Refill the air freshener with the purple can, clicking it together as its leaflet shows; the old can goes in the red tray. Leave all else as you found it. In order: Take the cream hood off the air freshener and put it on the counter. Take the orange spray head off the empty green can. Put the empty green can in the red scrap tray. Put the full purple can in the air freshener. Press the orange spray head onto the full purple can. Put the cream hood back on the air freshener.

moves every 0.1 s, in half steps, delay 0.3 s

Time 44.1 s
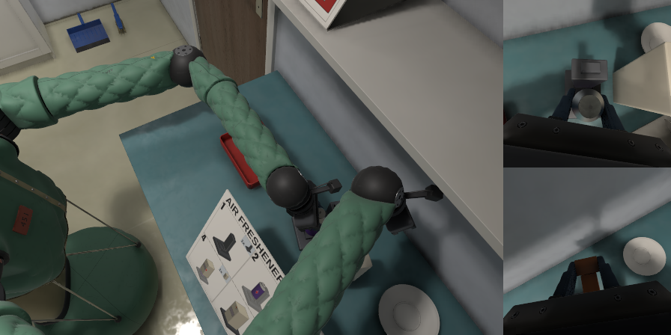C561 R586690322555583511519500402037e469637222 L545719330548588499497500400044e450686436

hold
hold
hold
L494492500
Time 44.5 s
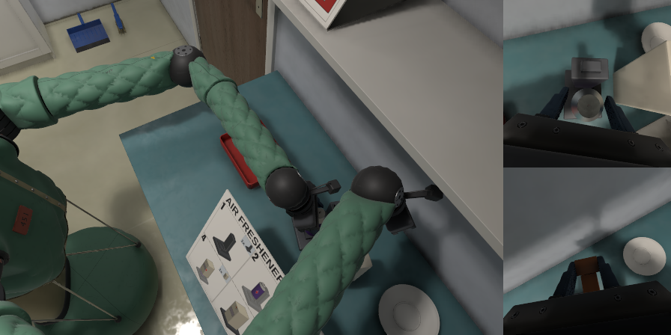C561 R586690322555583511519500402037e469637222 L545719330548587499497500400070e450686436

L483472502
R491496502 L470446504
R469498506 L456422509
R441500511 L450412518
R415500517 L456424550
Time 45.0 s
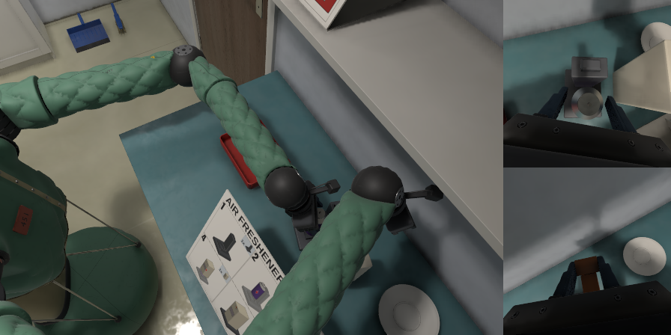C561 R586690322555583511519500402037e469638222 L544718330548587499497500400070e450685436

R399502521e490490483 L464446581499502502500
R394506523e488486484 L471462602
R392508525 L473464607
R397506520 L473466602500502500500
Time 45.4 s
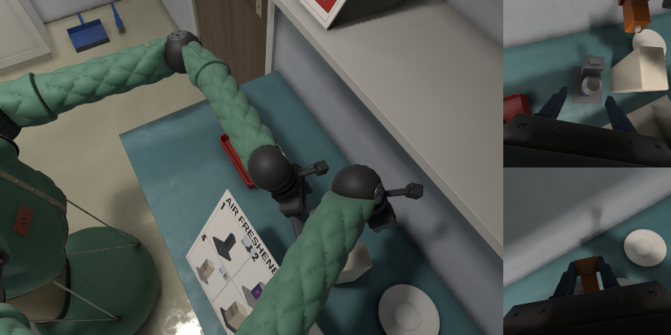C561 R575691324556582511519500402037e467636218 L535702335549587499497501400070e447678443

R405506516499502502500 L474466597
R435512512 L479472579
R469518508e508504510 L485480558
R489516503 L492488531
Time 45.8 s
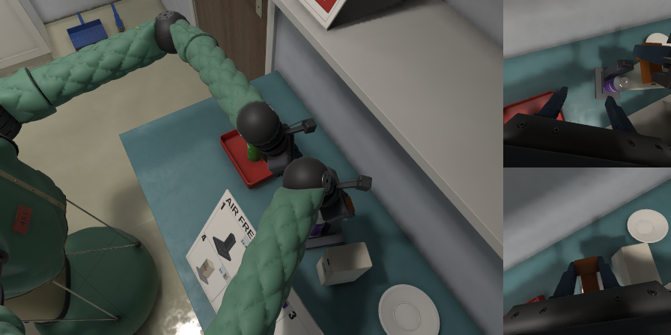C561 R556692328556582511519500402037e462632212 L530695354548588498496500400070e437676461

R496506501500500500500
R496500501
hold
hold
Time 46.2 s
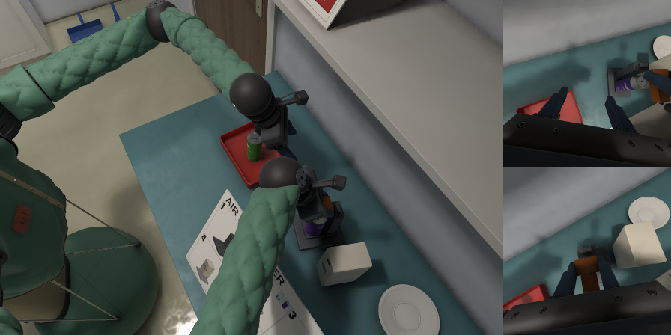C561 R544696330555583510518500402037e461631211 L526690369548587497495500400070e431675470

hold
hold
hold
hold
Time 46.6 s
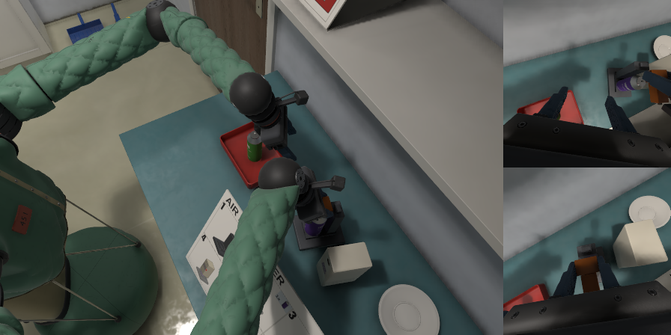C561 R544696330555583510518500402037e461632211 L526690369548588498495500400070e431675470

hold
hold
hold
L498498501
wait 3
R517498505
R537500508
R543504509
R533506509
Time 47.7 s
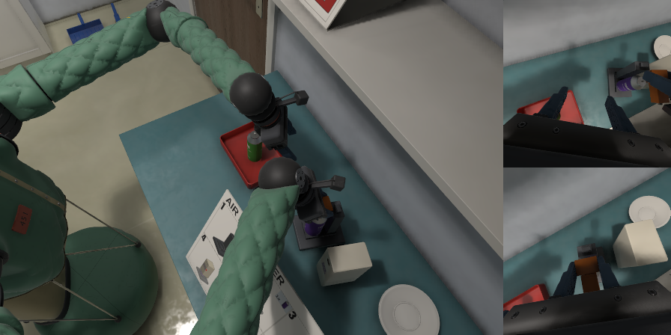C561 R544696330555583510518500402037e461632211 L526690369548588498495500400070e431675470

R517510505
R506512502
R498512499
R496512501
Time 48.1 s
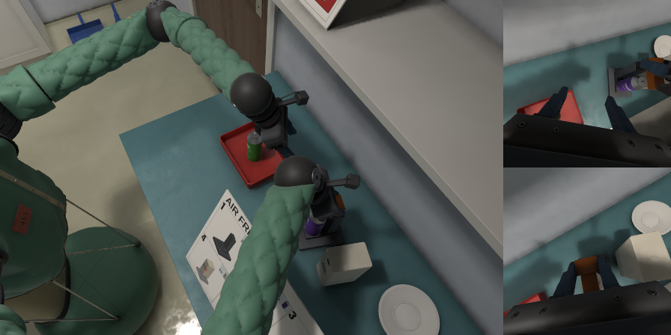C561 R553698332555583510518500402037e464634214 L526690369548588498495500400070e431675470

R498508501
Re508504515
hold
hold
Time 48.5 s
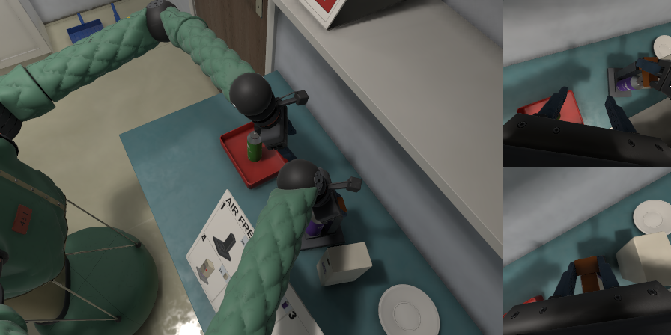C561 R554701332556582510518500402037e465635215 L526690369548588498495500400070e431675470

R495504503
R495510503 L498496499
R496514501
R496516501
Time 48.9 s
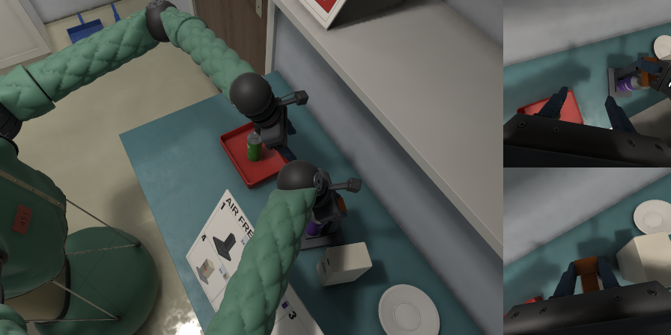C561 R554701332556582510518500402037e465635215 L526690369548588498495500400070e431675470

hold
hold
R496504501
R496500501
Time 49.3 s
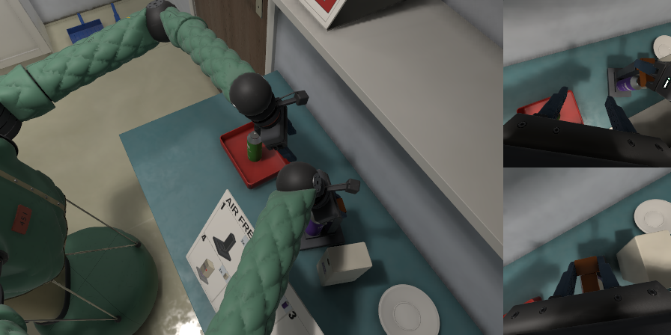C561 R554703332556582511518500402037e465635215 L526690369548588498495500400070e431675470

R496496501
R496494501
hold
hold
R496494501500500500523
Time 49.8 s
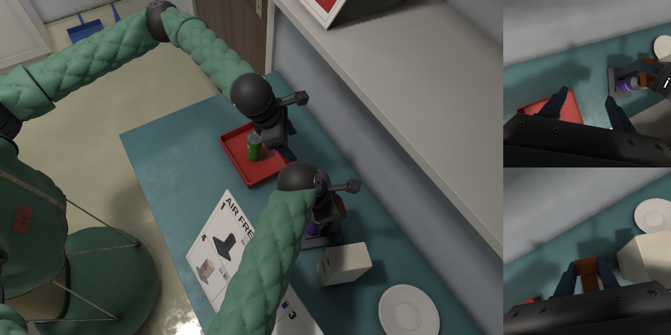C561 R554703332556583510518500402037e465635215 L526690369548588498495500400070e431675470

hold
R498494501
hold
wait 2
R489486501
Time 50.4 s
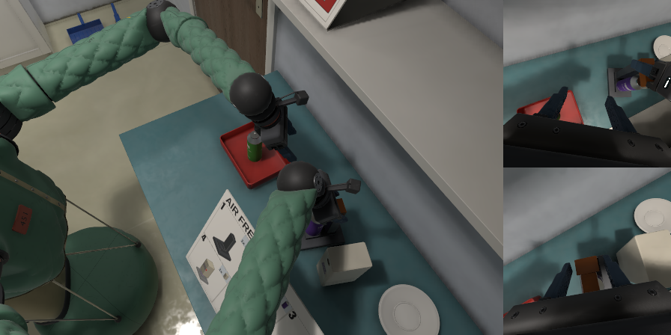C561 R554702332555583510518500402060e465635215 L526690368548588498495500400070e431675470

R476466498
R468454479501500498506
R470454451e477492463
R476470425500502500512
R487486408
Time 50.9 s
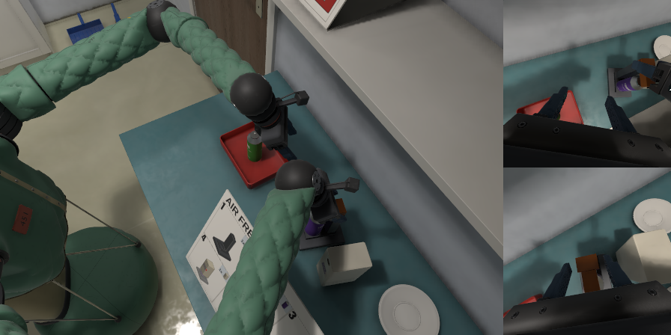C561 R552700331555583510518500402060e464634214 L526690369548588498495500400070e431675470

R495502403499502502508e471528436
R499502404e470526440
R501504426498502501500e480522459
R507512458
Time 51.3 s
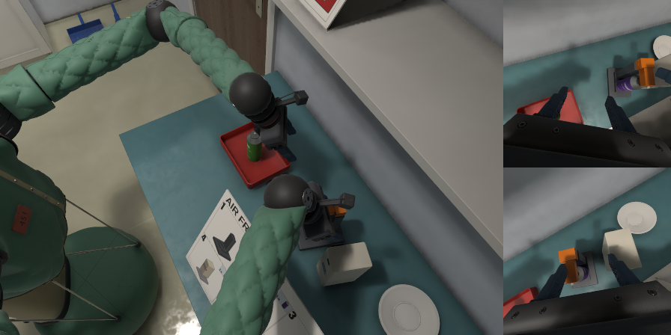C561 R547694317556582510517500402075e456634200 L526690368548588498495500400070e431675470

R507514488
R505508497
R501502498501500498505
hold
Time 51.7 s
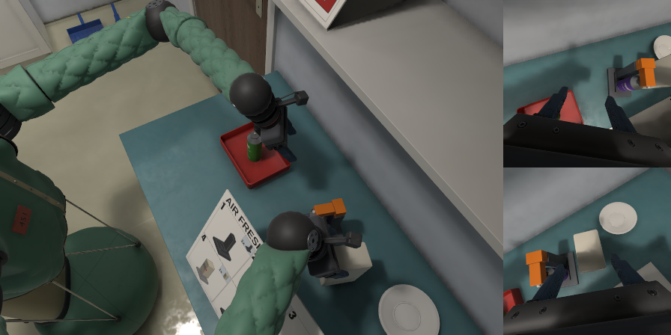C561 R548696301555583509516500401083e450638189 L526690368548588498495500400070e431675470

R498496499
R498496501500500500497
hold
hold
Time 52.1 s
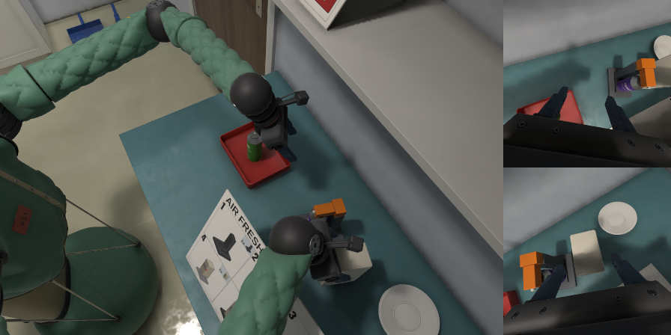C561 R549698300556582509516500401088e450639189 L526690368548588498495500400070e431675470

hold
hold
hold
R514520504
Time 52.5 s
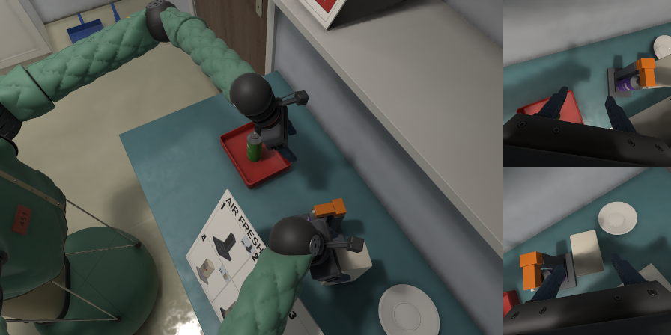C561 R549698300556582509516500401085e450640189 L526690369548588498495500400070e431675470

R531544508
R539558508e536522535
R537556510e534520534
R529544506
R522532504
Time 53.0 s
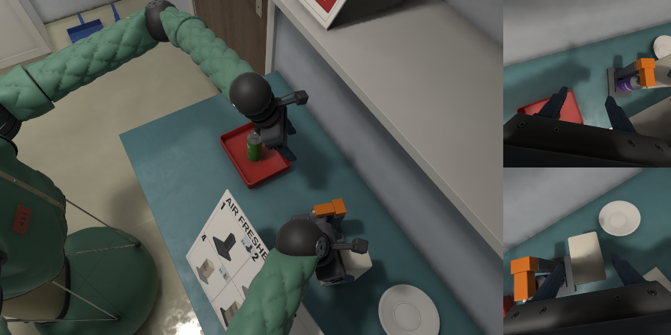C561 R553704301556583509516500401085e452642191 L526690369548588498495500400070e431675470

R510514503500500500500
hold
R497496503
R498496501500500500460
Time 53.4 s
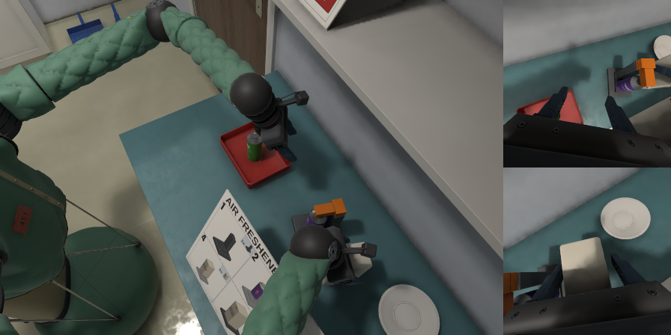C561 R560713302555583509516500401085e457645194 L526690368548588498495500400070e431675470

R498496501500500500460
R498496501500500500460
R498496501500500500460
R498496501500500500490
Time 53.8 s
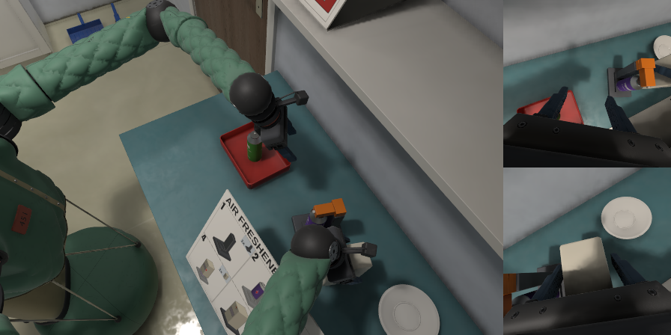C561 R560714302555583509516500401075e457645195 L526690369548588498495500400070e431675470

R498496501500500500490
R498496501498500499490
hold
hold
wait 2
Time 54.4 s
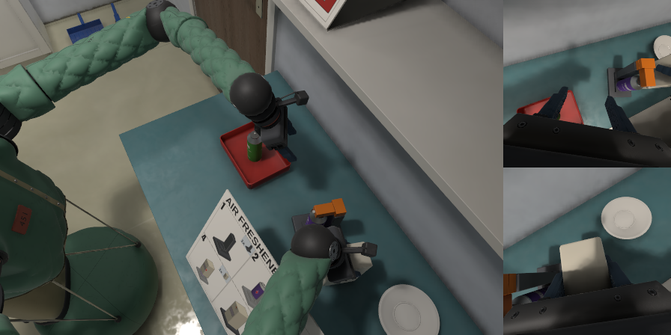C561 R560714302555583509516500401059e457645195 L526690369548588498495500400070e431675470

hold
R498470501
R498440501e501484511
R498410501e497472512
R496398501e495470511
R496392501e496470514
R497392503e497468518
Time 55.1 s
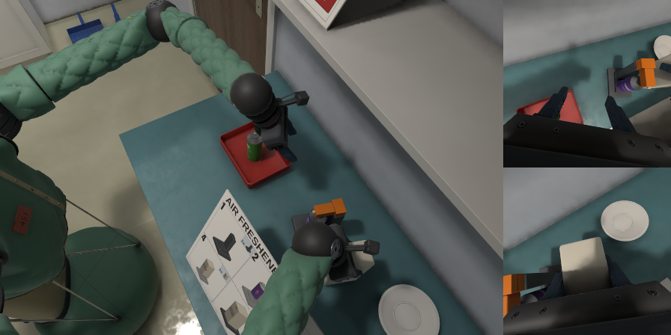C561 R560708302555583509516500401059e456643195 L526690368548588498495500400070e431675470

R494394515e502466525
R489398532e507464535
R479414554500498500500e514464547
R474430574e520466557
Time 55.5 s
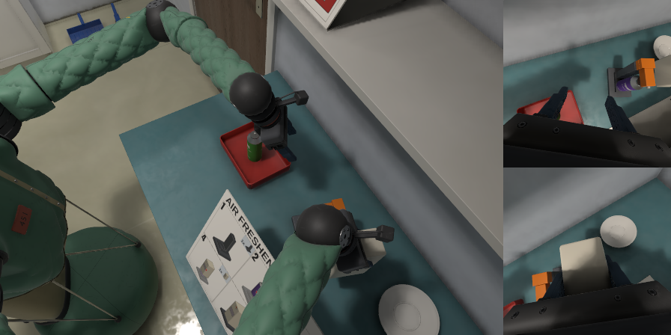C561 R560687302555583509516500401059e453635196 L526690369548588498495500400070e431675470

R472452580500498500500e523474560
R473468578e524480558
R473486571e524486556
R474496567e525490554
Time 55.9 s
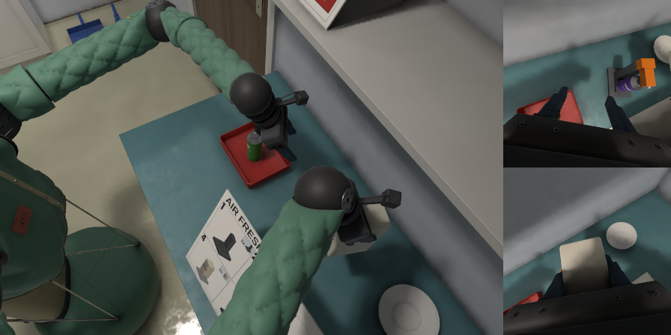C561 R557669312555583509517500401059e454626203 L526690369548588498495500400070e431675470

R481506547e522500541
R488514528e518508527
hold
R495500503
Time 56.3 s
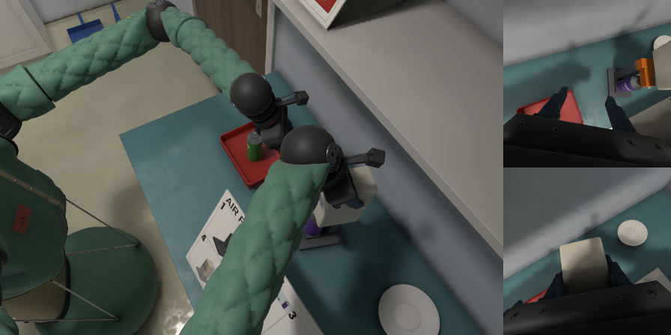C561 R552665327555583510517500402059e457621213 L526690368548588498495500400070e431675470

R496496501
hold
R498500501
R498514501
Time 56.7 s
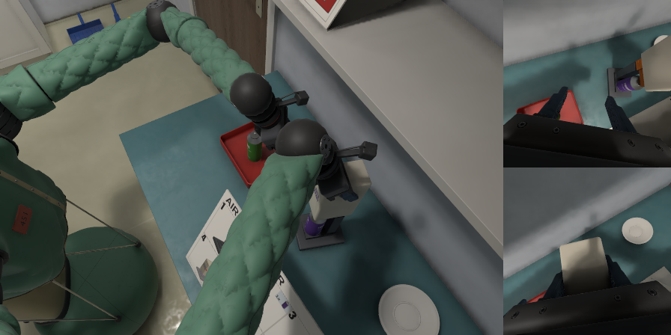C561 R551668331555583510518500402059e458621215 L526690368548588498495500400070e431675470

R498534501501498498500
R498556501
R498572501
R498578501e524532511
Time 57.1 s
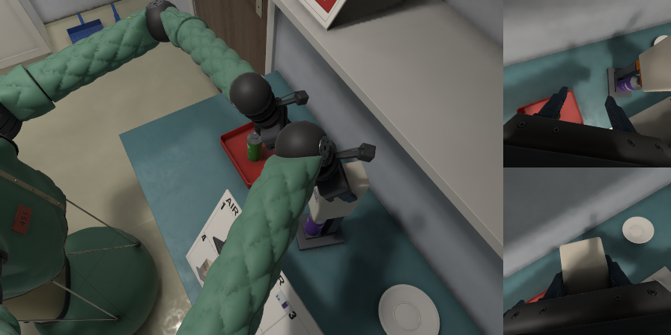C561 R551670331555583510518500402059e458622215 L526690369548588498495500400070e431675470

R496580501e522530512
R496578501
R496576501
R498556501 L498496501
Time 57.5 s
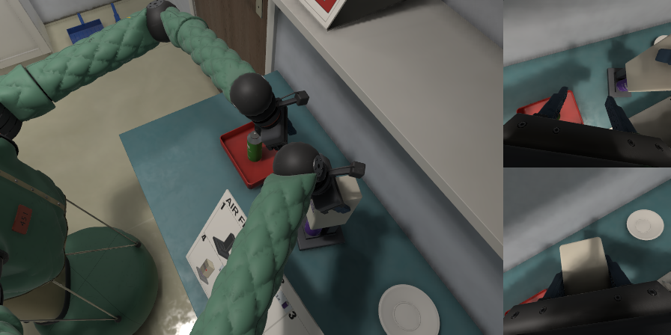C561 R551686331556583510518500402059e461628214 L526690368548588498495500400070e431675470

R498540501
R498524501
R496516501e512510516
R496514501
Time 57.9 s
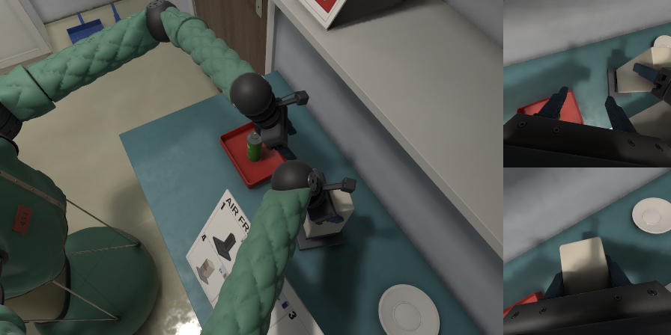C561 R551701331555583511518500402059e464634213 L526690369548588498495500400070e431675470

R498512501
hold
hold
hold
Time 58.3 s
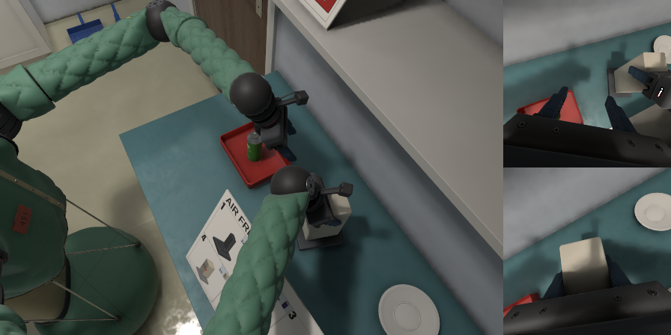C561 R550705331555583510518500402059e464635214 L526690369548588498495500400070e431675470

hold
R498502501
R498508501
R498510501
R500508500
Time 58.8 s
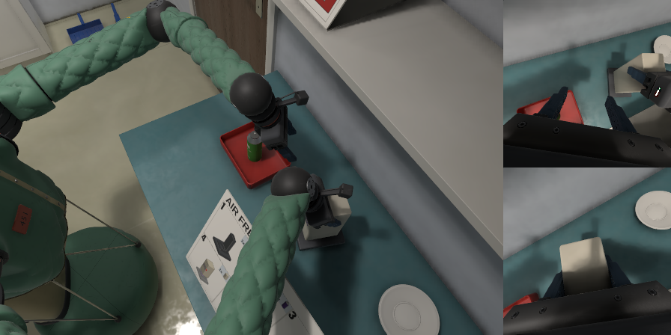C561 R551707331555583511518500402059e465636214 L526690369548588498495500400070e431675470

R500506500
R500506500
R500502500
R500500500
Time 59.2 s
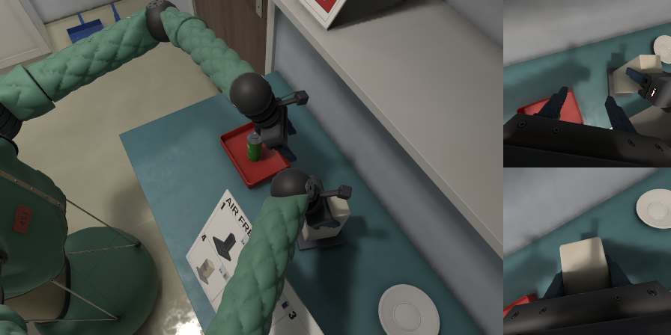C561 R550709331555583510518500402059e465637214 L526690369548588498495500400070e431675470

R500496500
R500494500
hold
hold
R498494501499500498526
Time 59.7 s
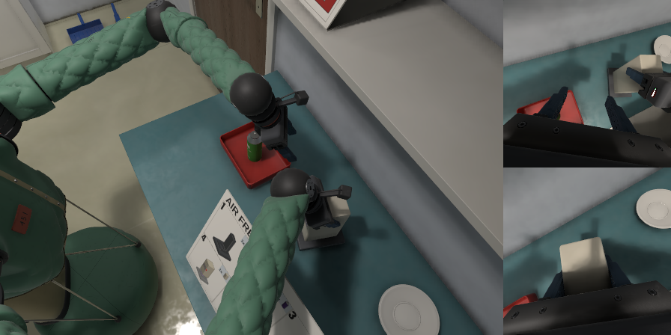C561 R550709331555583511518500402059e465637214 L526690369548588498495500400070e431675470

hold
hold
R498498501500500500500
R490486499
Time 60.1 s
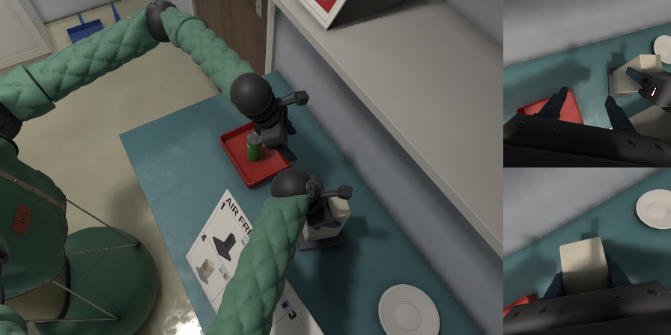C561 R551708331555583510518500402066e465637214 L526690369548588498495500400070e431675470

R476464498
R460440494e488480493
R447424488e479470486
R436420477500500500507e470472471
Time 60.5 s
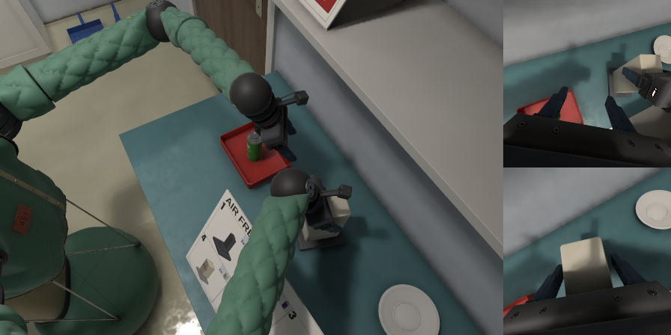C561 R551708331555583510518500402085e465636213 L526690369548588498495500400070e431675470

R431430463e466482458
R432440453499500502513e463490451
R430444446e461494446
R438452452e465498453
